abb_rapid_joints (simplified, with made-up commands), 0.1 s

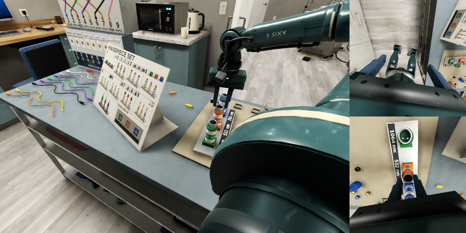R joints 23 120 -37 108 -66 72 61, 297 -528 136, 1 0 -100, 89 46 0, 29. L joints 150 10 -109 80 -32 98 -117, 353 7 401, 0 0 -100, 0 -100 0, 110. Torso joints 373. Base. Head -47 38. Camera 88 -63 454, 54 -58 -62, -73 -68 0
T_ROB_R: MoveAbsJ [23.0,120.1,-37.1,108.2,-66.3,71.9,61.5], v10, fine, tool0;
T_ROB_R: g_MoveTo 28.8;
T_ROB_L: MoveAbsJ [150.1,10.2,-109.1,79.8,-31.7,97.6,-116.9], v10, fine, tool0;
T_ROB_L: g_MoveTo 110.0;
Set_torso [373.2];
Set_base [0.0,0.0,0.0];
Set_head [-47.0,38.1];

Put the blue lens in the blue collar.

T_ROB_R: MoveAbsJ [25.7,122.1,-39.6,107.0,-64.6,72.9,58.0], v150, fine, tool0;
Set_base [0.1,-0.2,0.0];
